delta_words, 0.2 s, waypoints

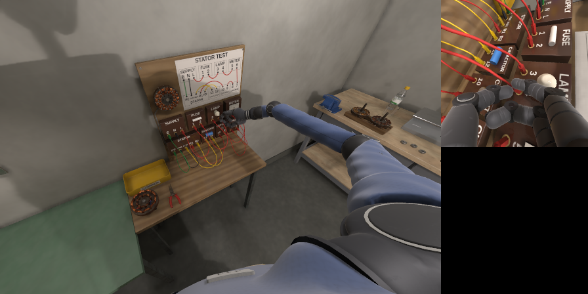R 11 658 903, -83 44 34, -39 -90 20, 0, tips 0 -14 166, 15 3 172, -15 -25 120. Base. Head -20 45. Camera 931, 0 72 70, 100 0 0

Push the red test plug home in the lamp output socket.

R away 1 tipaway 0t500486501i500507505m500500500 B500500500
